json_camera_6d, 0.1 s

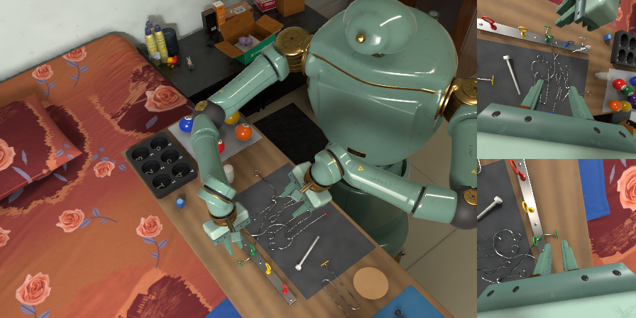R -11 233 1255, 19 73 65, -81 50 -32, 20. L 140 116 1240, -38 51 77, -47 -82 31, 50. Base. Camera 1191, -7 -62 -78
{"right": {"position": [-0.011, 0.233, 1.255], "rotation": [0.555, 0.464, -0.690, -0.809, 0.495, -0.318], "gripper": 0.020}, "left": {"position": [0.140, 0.116, 1.240], "rotation": [-0.796, 0.249, -0.552, -0.474, -0.823, 0.312], "gripper": 0.050}, "base": [0.000, 0.000, 0.000]}

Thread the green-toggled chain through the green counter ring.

{"right": {"position": [-0.013, 0.205, 1.219], "rotation": [0.576, 0.560, -0.596, -0.810, 0.493, -0.318], "gripper": 0.020}, "left": {"position": [0.140, 0.116, 1.240], "rotation": [-0.796, 0.248, -0.553, -0.474, -0.823, 0.312], "gripper": 0.050}, "base": [0.000, 0.000, 0.000]}
